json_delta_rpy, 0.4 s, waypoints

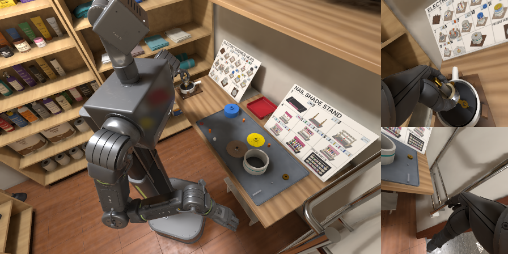R 380 -199 138, 0 0 -100, 100 0 0, 81, tips 13 -10 103, 18 89 104, 3 90 105, -11 90 102, -24 88 86. L -48 694 102, 21 -8 -98, -35 -94 0, 33, tips 13 -15 105, 20 -61 105, 5 -62 106, -8 -35 48, -18 -34 44. Base. Camera 399 -407 925, -26 60 -75, 96 27 -11

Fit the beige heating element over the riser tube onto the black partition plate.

{"right": {"thumb": {"thumb_x": -0.1, "thumb_y": 0.1, "thumb_z": 0.0}}, "left": {"position": {"x": 0.3, "y": 0.1, "z": -18.9}, "rotation": {"roll": 0.0, "pitch": 0.1, "yaw": 0.0}, "grip": 0.23, "thumb": {"thumb_x": 0.2, "thumb_y": -8.8, "thumb_z": -1.1}, "index": {"index_x": -0.4, "index_y": 3.5, "index_z": -0.7}, "middle": {"middle_x": 0.0, "middle_y": 3.5, "middle_z": -1.0}, "ring": {"ring_x": -0.1, "ring_y": 0.3, "ring_z": 0.3}, "little": {"little_x": 0.2, "little_y": 0.0, "little_z": -0.1}}, "base": {"forward": 0.0, "left": 0.1, "turn_left": 0.0}}
